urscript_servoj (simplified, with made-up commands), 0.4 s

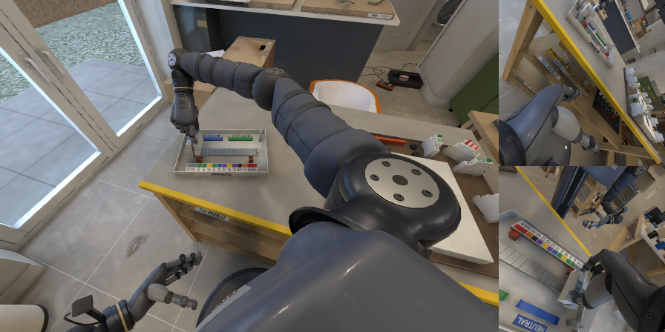R joints 83 29 -83 46 115 -106 -116, 582 -238 102, 1 -1 -100, -74 68 -1, 26, tips 15 18 124, 15 73 125, 6 45 63, -10 43 56, -22 42 51. L joints -20 19 -13 127 75 -76 35, 236 9 26, -60 -78 -18, -76 49 42, 96, tips 15 12 123, 21 -106 124, 4 -106 125, -13 -107 122, -28 -104 102. Torso joints 584. Base. Head -43 53. Camera 105 -51 547, 44 -41 -80, -68 -73 0
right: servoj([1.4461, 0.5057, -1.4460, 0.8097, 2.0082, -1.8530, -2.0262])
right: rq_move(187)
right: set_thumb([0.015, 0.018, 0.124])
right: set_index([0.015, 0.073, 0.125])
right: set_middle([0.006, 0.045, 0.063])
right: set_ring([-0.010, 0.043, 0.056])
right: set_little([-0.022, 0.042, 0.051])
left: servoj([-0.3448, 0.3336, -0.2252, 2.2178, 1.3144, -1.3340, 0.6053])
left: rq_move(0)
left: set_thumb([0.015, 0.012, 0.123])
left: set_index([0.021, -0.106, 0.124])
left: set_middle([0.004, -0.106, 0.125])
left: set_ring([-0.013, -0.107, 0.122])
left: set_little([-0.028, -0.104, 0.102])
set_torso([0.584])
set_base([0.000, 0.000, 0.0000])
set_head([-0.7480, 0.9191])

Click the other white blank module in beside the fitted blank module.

right: servoj([1.4213, 0.4760, -1.4437, 0.7657, 1.9874, -1.8230, -2.0519])
right: rq_move(228)
right: set_thumb([0.016, 0.033, 0.122])
right: set_index([0.017, 0.058, 0.122])
right: set_ring([-0.010, 0.044, 0.055])
set_base([0.000, 0.000, 0.0001])
set_head([-0.7465, 0.9190])
